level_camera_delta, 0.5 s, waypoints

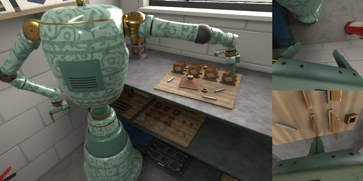R 559 553 992, 23 96 -15, 52 1 85, 1. L -581 851 1006, -1 100 1, -83 0 -55, 110. Base. Camera 1497, -3 54 84, 100 6 0

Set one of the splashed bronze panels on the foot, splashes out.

R493412507501460501499 L500500500 B500500500
